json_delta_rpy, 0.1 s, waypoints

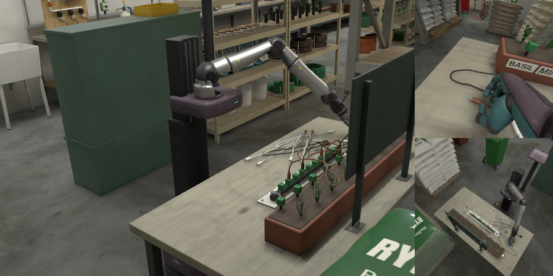R 624 456 29, 7 41 -91, 98 -18 0, 6, tips 18 31 106, 18 62 108, 7 43 75, -10 40 66, -21 39 59. Base. Camera 1397 -1479 845, -63 68 -38, 75 66 -6

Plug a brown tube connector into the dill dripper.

{"arm": {"position": {"x": 8.7, "y": 11.9, "z": -33.1}, "rotation": {"roll": 0.3, "pitch": -0.3, "yaw": -1.2}, "thumb": {"thumb_x": 0.2, "thumb_y": -0.4, "thumb_z": 0.0}, "middle": {"middle_x": 0.0, "middle_y": 0.1, "middle_z": 0.2}, "little": {"little_x": 0.2, "little_y": 0.0, "little_z": 0.1}}, "base": {"forward": 0.0, "left": 0.4, "turn_left": 0.0}}
